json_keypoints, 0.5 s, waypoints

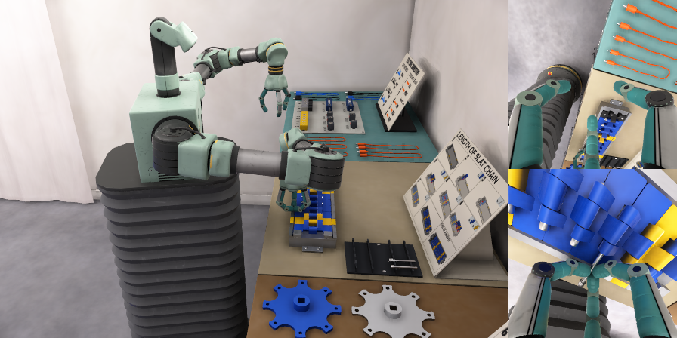R 377 -16 39, 0 0 -100, -22 -98 0, 3, tips 0 -11 133, 7 5 133, -7 5 133. L 388 464 213, 0 0 -100, 83 56 0, 72, tips 0 44 146, 38 -22 147, -38 -22 146. Base. Camera 173 -1205 807, 6 89 -45, 100 -9 -4
{"right": {"points": [376.9, -15.9, 159.2, 379.5, -5.0, 39.2, 374.5, -27.7, 39.3], "thumb": [0.0, -11.5, 132.6], "index": [7.0, 5.2, 132.9], "middle": [-6.8, 5.4, 132.7]}, "left": {"points": [388.3, 464.1, 333.4, 425.9, 489.9, 213.2, 349.8, 438.0, 213.6], "thumb": [0.0, 43.9, 146.1], "index": [38.5, -22.4, 146.8], "middle": [-37.8, -21.9, 146.2]}, "base": [0.0, 0.0, 0.000]}

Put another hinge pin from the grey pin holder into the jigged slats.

{"right": {"points": [388.0, -18.7, 158.8, 390.3, -9.3, 38.8, 385.9, -28.8, 38.8], "thumb": [0.0, -8.0, 131.1], "index": [4.0, 2.1, 130.0], "middle": [-3.8, 2.2, 129.7]}, "left": {"points": [388.5, 463.9, 333.4, 426.1, 490.0, 213.2, 349.8, 437.9, 213.5], "thumb": [0.0, 44.1, 146.2], "index": [38.2, -22.4, 146.8], "middle": [-37.3, -21.6, 146.2]}}
